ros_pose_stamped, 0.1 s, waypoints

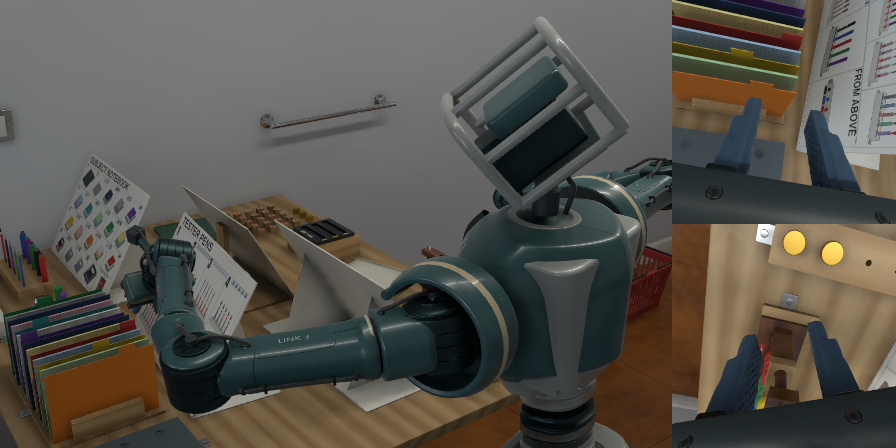R 325 -449 165, -1 0 -100, -20 98 0, 37. L 651 243 291, 68 -23 -70, -31 -95 1, 35. Base. Camera -472 1038 994, 60 -70 -38, -76 -65 -1
right_pose: {position: {x: 0.3254, y: -0.4488, z: 0.1646}, orientation: {x: 0.102, y: -0.995, z: 0.001, w: 0.006}}
right_gripper: {position: 0.0374}
left_pose: {position: {x: 0.6507, y: 0.2432, z: 0.2905}, orientation: {x: 0.911, y: -0.143, z: 0.382, w: 0.065}}
left_gripper: {position: 0.0347}
base: {forward: 0.0000, left: 0.0000, turn_left: 0.000}

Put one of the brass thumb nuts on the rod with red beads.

right_pose: {position: {x: 0.2754, y: -0.4374, z: 0.0960}, orientation: {x: 0.219, y: -0.976, z: 0.000, w: 0.004}}
right_gripper: {position: 0.0366}
left_pose: {position: {x: 0.6511, y: 0.2434, z: 0.2897}, orientation: {x: 0.911, y: -0.143, z: 0.382, w: 0.065}}
base: {forward: -0.0002, left: -0.0002, turn_left: 0.000}
